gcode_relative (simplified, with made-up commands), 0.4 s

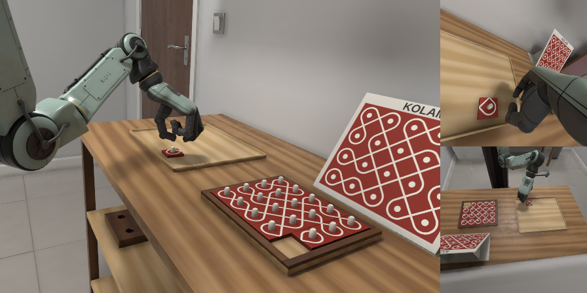R 545 82 56, 0 -1 -100, 70 -72 1, 6, tips 22 39 129, 24 74 131, 8 53 90, -13 48 80. Base. Camera 13 -619 340, 66 68 -31, 73 -68 7

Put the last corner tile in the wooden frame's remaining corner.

G91 G1 X8.9 Y37.2 Z-18.6 A0.0 B0.1 C0.5 S5.9
